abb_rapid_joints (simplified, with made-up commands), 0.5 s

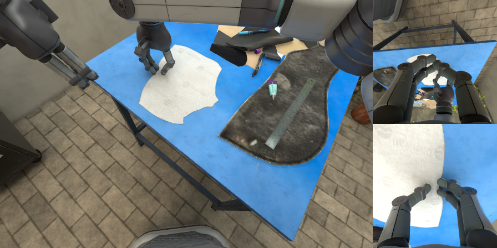R joints 130 9 -105 78 106 -80 1, 727 19 17, 0 -1 -100, 42 91 -1, 11, tips 0 -16 146, 12 13 146, -12 11 147. L joints 128 58 -78 129 106 -88 -71, 579 154 151, 11 -24 -96, 82 57 -5, 0, tips 0 4 144, 12 -6 146, -12 -4 146. Torso joints 41. Camera 322 -9 411, 45 -9 -89, -10 -99 5
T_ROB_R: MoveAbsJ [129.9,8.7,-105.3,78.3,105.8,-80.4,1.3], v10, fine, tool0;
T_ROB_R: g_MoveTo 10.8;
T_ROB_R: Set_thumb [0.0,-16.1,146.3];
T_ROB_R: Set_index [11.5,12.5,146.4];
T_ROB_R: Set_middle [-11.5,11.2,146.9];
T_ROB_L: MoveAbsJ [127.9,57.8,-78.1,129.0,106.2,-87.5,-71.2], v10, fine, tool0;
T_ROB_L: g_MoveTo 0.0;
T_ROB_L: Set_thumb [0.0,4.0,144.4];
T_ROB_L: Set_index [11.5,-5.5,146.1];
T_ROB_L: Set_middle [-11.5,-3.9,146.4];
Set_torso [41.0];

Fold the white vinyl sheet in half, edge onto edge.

T_ROB_R: MoveAbsJ [129.8,8.9,-105.3,78.5,105.7,-80.1,1.4], v10, fine, tool0;
T_ROB_R: g_MoveTo 0.0;
T_ROB_R: Set_thumb [0.0,-11.1,145.6];
T_ROB_R: Set_index [11.5,2.9,146.9];
T_ROB_R: Set_middle [-11.5,0.4,146.9];
T_ROB_L: MoveAbsJ [128.0,57.8,-78.0,128.9,106.3,-87.6,-71.1], v10, fine, tool0;
T_ROB_L: g_MoveTo 0.3;
T_ROB_L: Set_thumb [0.0,2.8,143.9];
T_ROB_L: Set_index [11.5,-5.5,145.6];
T_ROB_L: Set_middle [-11.5,-2.3,146.1];
